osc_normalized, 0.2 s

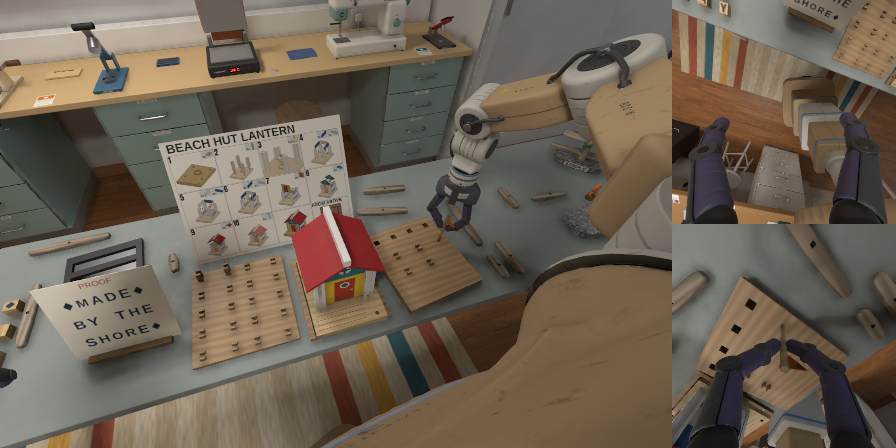R 316 -586 82, 0 1 -100, -94 -35 0, 3, tips 0 -11 146, 0 9 146. L 342 221 345, 1 0 -100, 0 -100 0, 126, tips 0 75 146, 0 -74 147. Base. Head -38 48. Camera 60 -50 673, 53 -41 -74, -62 -79 -1

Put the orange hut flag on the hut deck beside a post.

[0.000, 0.000, 0.000, 0.000, 0.000, 0.000, 1.00, 0.000, 0.006, 0.000, 0.000, 0.000, 0.000, 0.000, 0.000, 0.000, 0.000, 0.000, 0.000, -1.00, 0.000, 0.000, 0.000, 0.000, 0.000, 0.000, 0.000, 0.000, 0.000, 0.000, 0.000]
